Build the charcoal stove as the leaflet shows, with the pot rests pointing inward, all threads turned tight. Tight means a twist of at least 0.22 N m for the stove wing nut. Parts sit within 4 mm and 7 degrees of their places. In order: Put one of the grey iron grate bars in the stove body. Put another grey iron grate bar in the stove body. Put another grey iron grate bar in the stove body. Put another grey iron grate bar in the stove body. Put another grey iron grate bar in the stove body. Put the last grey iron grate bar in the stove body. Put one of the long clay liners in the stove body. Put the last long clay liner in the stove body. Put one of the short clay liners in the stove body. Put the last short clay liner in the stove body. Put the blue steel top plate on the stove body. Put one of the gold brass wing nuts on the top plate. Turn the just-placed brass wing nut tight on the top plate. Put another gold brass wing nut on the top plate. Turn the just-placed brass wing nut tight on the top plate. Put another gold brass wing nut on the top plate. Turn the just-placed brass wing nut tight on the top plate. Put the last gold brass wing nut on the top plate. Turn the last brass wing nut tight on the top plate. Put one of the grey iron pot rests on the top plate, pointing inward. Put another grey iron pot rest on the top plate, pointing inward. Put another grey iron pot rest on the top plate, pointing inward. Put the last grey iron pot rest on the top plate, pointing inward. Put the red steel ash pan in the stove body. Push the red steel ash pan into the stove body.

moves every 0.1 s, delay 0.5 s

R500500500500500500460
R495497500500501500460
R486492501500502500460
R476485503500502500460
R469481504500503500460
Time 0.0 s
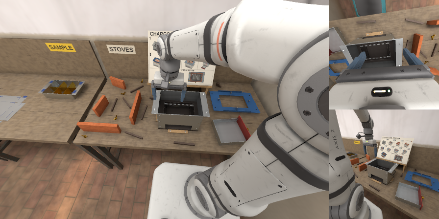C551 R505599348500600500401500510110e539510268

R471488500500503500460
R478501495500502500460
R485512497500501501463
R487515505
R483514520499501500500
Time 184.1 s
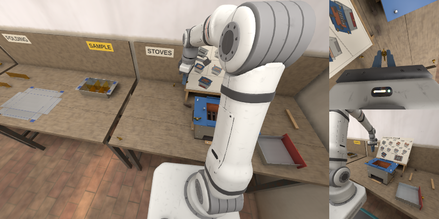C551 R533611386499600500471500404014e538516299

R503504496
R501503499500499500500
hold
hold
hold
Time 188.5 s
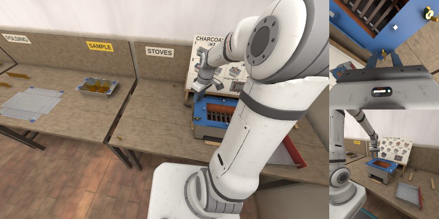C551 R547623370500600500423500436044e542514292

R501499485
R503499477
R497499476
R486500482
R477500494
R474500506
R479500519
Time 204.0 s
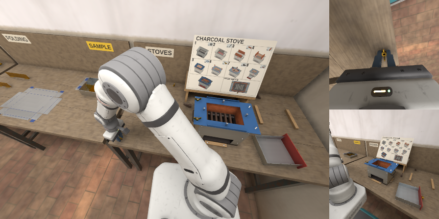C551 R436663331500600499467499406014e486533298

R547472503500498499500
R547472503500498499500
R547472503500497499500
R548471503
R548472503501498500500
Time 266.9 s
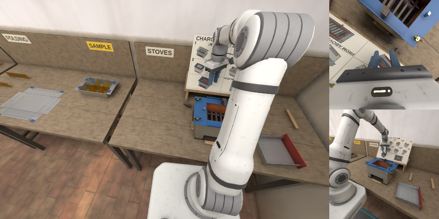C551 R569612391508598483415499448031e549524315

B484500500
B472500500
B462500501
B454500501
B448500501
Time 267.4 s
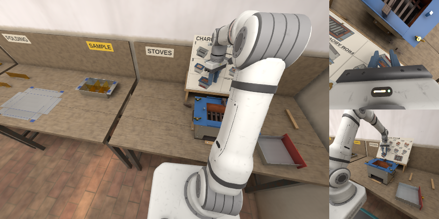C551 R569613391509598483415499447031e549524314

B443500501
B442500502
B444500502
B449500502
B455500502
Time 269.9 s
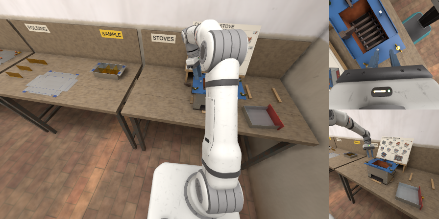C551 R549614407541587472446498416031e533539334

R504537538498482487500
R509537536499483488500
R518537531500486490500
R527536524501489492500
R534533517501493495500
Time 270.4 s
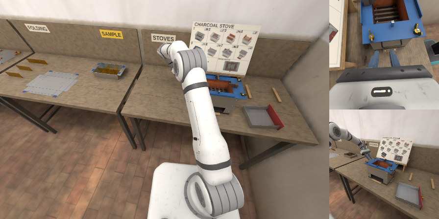C551 R540630423571569485482497402031e519559347

R535528510501495497500
R527519505
R517511501
R509505500
R505503500
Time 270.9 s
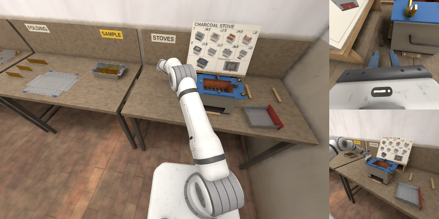C551 R550649438583556502504497400031e518576355

hold
hold
hold
R507502500
R514505500
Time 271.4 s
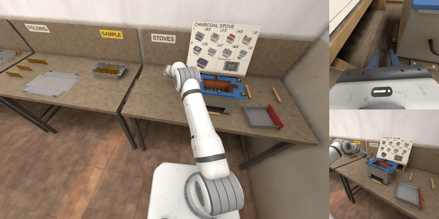C551 R558655439584555504506497400031e522578357

R519508500
R517509500
R514508500
R510506500
R506504500
R504503500
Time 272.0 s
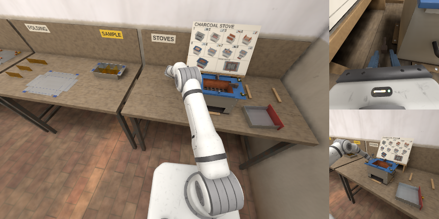C551 R562657439584555504506497400031e525579357

R502501500500500499500
hold
hold
hold
R500500500500500500469
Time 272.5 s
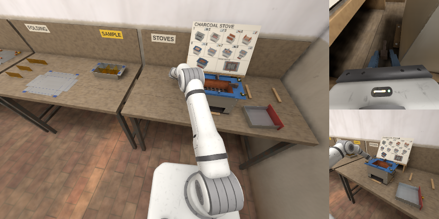C551 R567660439584555504506497400031e527580358

hold
hold
hold
hold
hold
R499498500
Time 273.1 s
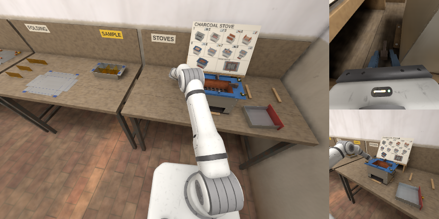C551 R568661439584554504506497400027e527581358

R492494499
R484489499
R477485498
R474484498
R471486496501499500500
R469491494501498500500
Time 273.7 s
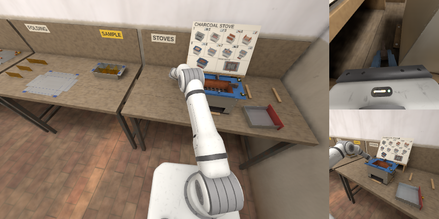C551 R567660439584554504506497400019e527580358

R467498491501498501500
R465504490502498501500
R465509492
R466511494501499500500
R474511497500499500500
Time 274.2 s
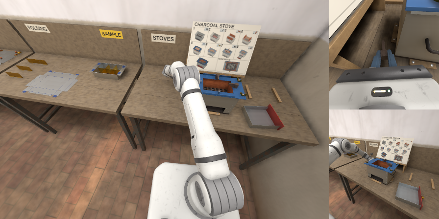C551 R553653438584554506508498400019e520576355

R485508498
R494506498
R498504500
R499502500
R500500500
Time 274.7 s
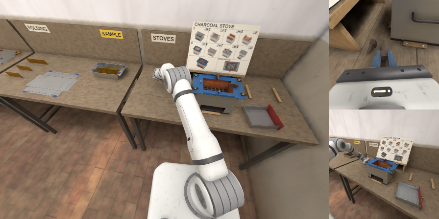C551 R536657434583555509510500401019e511577353

hold
hold
hold
hold
R500501500
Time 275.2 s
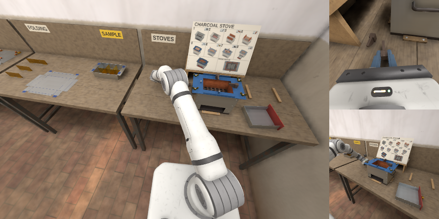C551 R534660434583555509510500401019e509579353

R500503500
R500505499
R500505499
R500499500
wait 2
R500500499
hold
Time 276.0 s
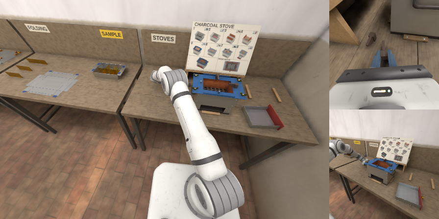C551 R534661434584554509511501401019e509580354

hold
R500499500500500500517
hold
hold
R500500499
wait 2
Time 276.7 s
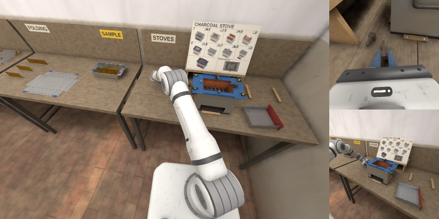C551 R534661434583555509511500401019e509580354

R499499500
R492494499
R482488495500503501500
R472483486500513504500
R467480476500525508500
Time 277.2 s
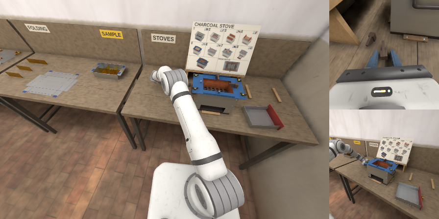C551 R534661434583555509511500401036e509580354

R463478470501533511500
R460477467502538512500
R463479470504540512500
R469483476506541511500
R478487483507541510500
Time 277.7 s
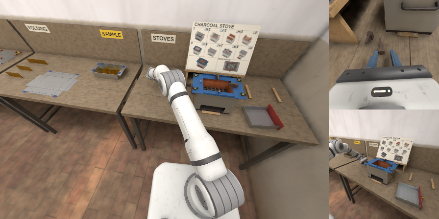C551 R524654429580559495493501400036e506581353

R484490489508541509500
R491494495510541508500
R497496500511541507500
R501497504512541505500
R503499507512541503500
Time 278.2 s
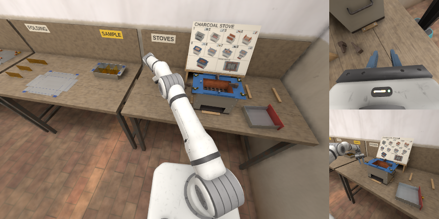C551 R507645416548576456431501427036e508586355

R503499508513541501500
R505499509513541499500
R508499510513540497500
R511501512512540495500
R517503514511540494500
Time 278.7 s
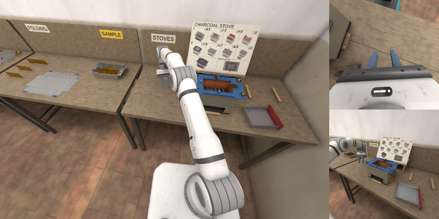C551 R505643416505588453400501491036e520573354

R522505516510540493500
R530508519509539491500
R536511521507539489500
R540513521506538489500
R539513520504534490500
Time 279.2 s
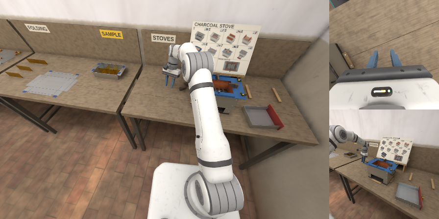C551 R510644422485597479420501559036e529556347

R529510514503524492500
R517507508501515495500
R507503504501507497500
R503503501
hold
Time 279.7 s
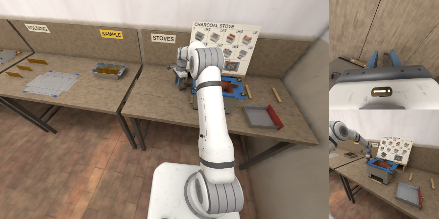C551 R528649432495600499475500597036e535555347

hold
hold
R499507500
R499514500500501501500
R499519500
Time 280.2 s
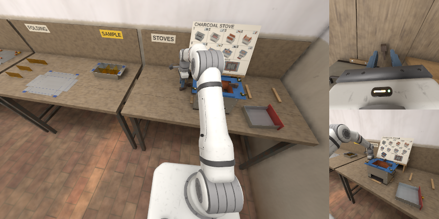C551 R533652434500600500488500599036e536557348

R500518500
R500515500
R500512500
R500507500
R500503500
R500501500
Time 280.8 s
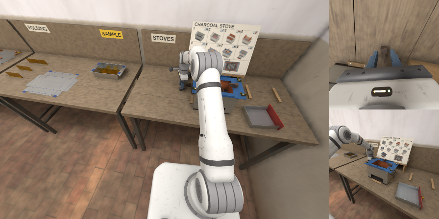C551 R533658434499600500489500599036e536560350

hold
hold
hold
R500499499499500500464
hold
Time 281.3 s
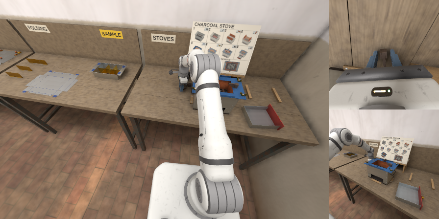C551 R533662434499600500489500599036e536562351

R500500500
hold
hold
hold
hold
hold
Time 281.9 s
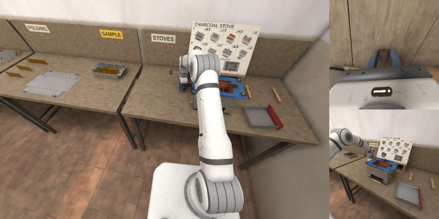C551 R533662434499600499489501599030e536562351

R500494500
R500484500
R500470500
R500456499
R500448500
R500445500
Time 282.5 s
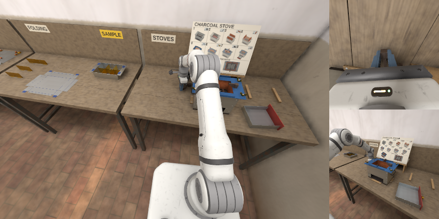C551 R533662434499600499489501599019e536562351

R500445500
R501445499
R505447495
R513452487
R522461478
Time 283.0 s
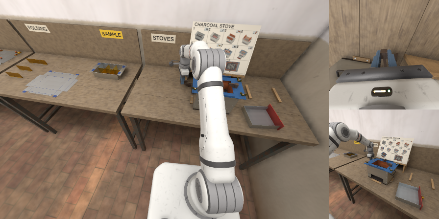C551 R533640434499600500489500599019e536554346

R531472469
R535482464500505500500
R538489462500515500500
R537497464500520499500
R534506466499518499500
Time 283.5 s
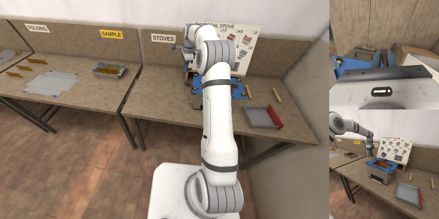C551 R536617431499600500489500599019e537546340

R526511472499513500500
R516510481499507500500
R508507490
R503505497
R501503499500500500500
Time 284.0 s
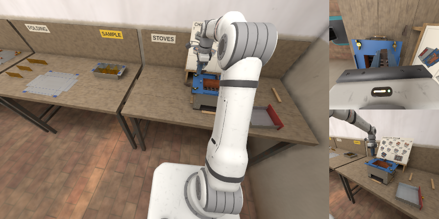C551 R556611411500600500512500599019e546529322

hold
hold
hold
hold
hold
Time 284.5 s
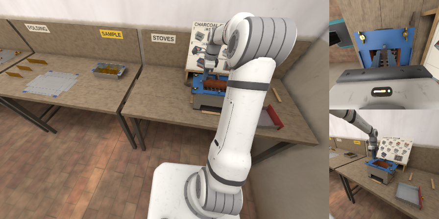C551 R561615406500600499518501598019e548527319

R495501502501501500500
R490503504
R491504503501501500500
R497504501
R501504500
R501504500
R500504500
R500504499
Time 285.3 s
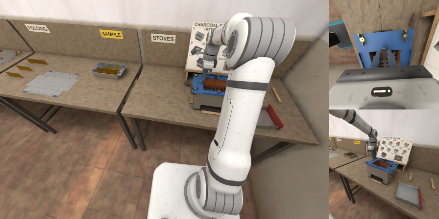C551 R558616407499600500519500598019e547527320

hold
R500501500
hold
hold
R500503500
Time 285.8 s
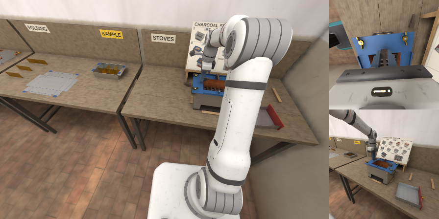C551 R558618407499600501519500598019e547527320

R500507500
R500509500
R500507500
R500504500
hold
hold
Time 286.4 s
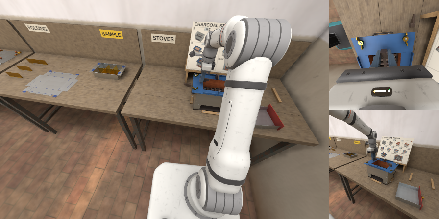C551 R558620407499600501519500598019e547528321

R500501500500500500512
hold
hold
hold
hold
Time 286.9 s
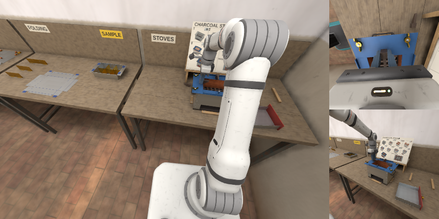C551 R558622407499600501519500598019e547528321

hold
R500490500
R499480501500500500505
R492474505500499498500
R484478511499498496500
R473487520499497494500
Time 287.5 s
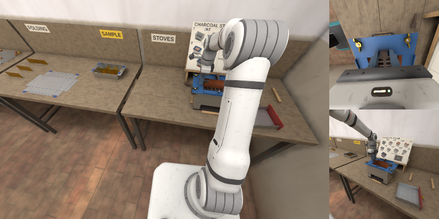C551 R558623407499600501519500598031e547528321

R466499526499497492500
R464511530499496490500
R469521530499495488500
R479532528500494487500
R488540525500494487500
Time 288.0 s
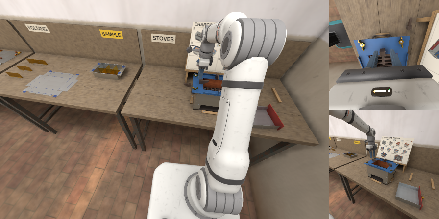C551 R552613412504600500517499599036e543529323

R494544524500494487500
R497544525500493486500
R499542528501492485500
R502539530502492484500
R504535531502493484500
